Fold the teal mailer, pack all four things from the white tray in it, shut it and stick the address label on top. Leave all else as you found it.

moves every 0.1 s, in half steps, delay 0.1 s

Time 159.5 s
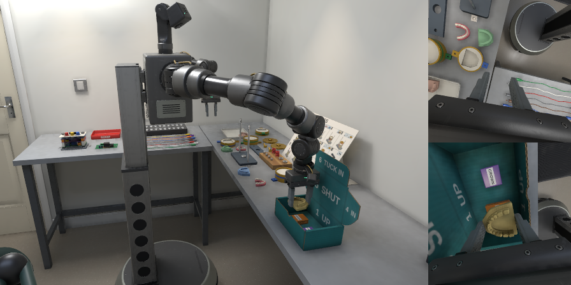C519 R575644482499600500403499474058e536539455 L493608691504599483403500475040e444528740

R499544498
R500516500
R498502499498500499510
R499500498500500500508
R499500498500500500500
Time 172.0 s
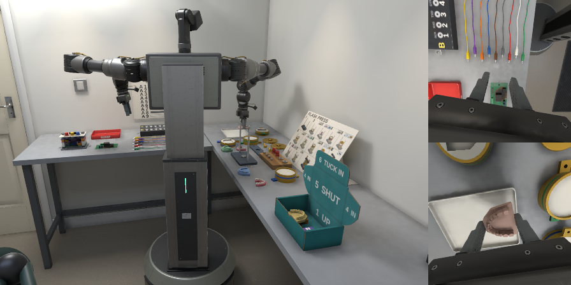C519 R543640743500600500525500403058e584538712 L364608700517599501504500400040e306528662

R393470425500502500500e461490528
R393472423500502500500e451494534
R391470423e436494540
R396474422498502501500e423492544
R395470424498504501500
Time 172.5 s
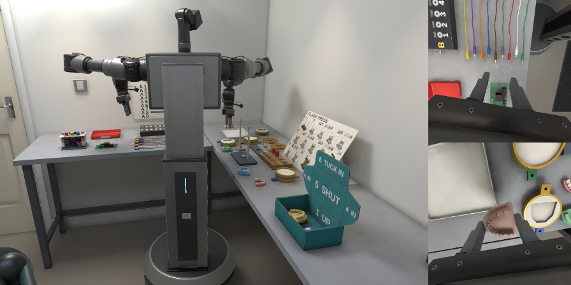C519 R517633724500600501523501403058e570535721 L364608700517599501504500400040e306528662

R393468425
R391470423
R393470423500502500500e356472537
R393470423e340460527
R418476439498502499500e371468513
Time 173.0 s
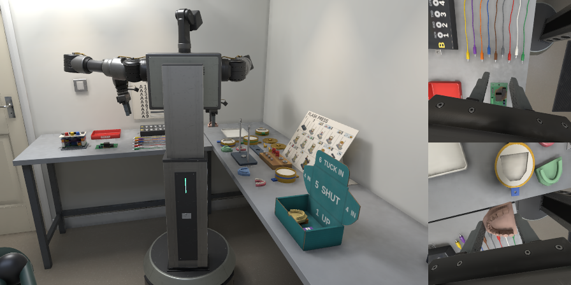C519 R489626705500600501521501402058e537530731 L364608700517599501504500400040e306528662

R458488467498502499500e436484504
hold
hold
hold
hold
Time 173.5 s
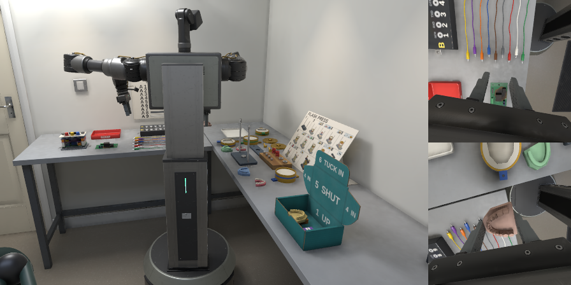C519 R484624701500600500520500402058e528528732 L364608700517599501504500400040e306527663

hold
R496498499
R496500499
hold
R500500500
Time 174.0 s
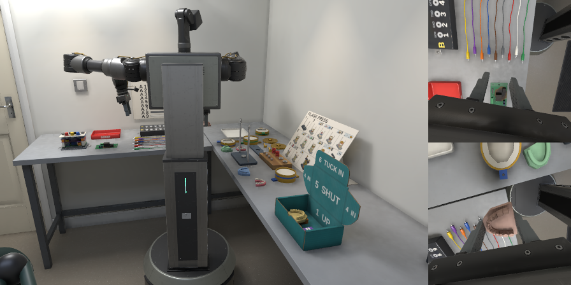C519 R483624701500600500520500402058e528528732 L364608700517599501504500400040e306527662

hold
hold
B498500500
B493500500
B486500500
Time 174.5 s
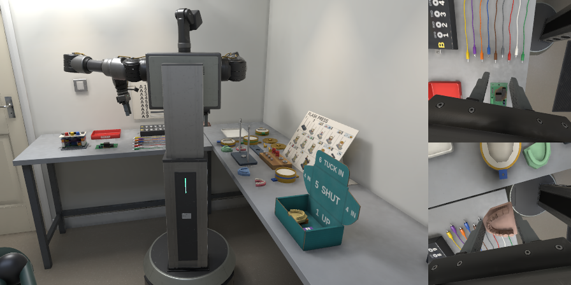C519 R483624701500600500520500402058e528528731 L364608700517599501504500400040e306527662

B478500500
B470500501
B463500502
B456500502
R501498498 B450500501
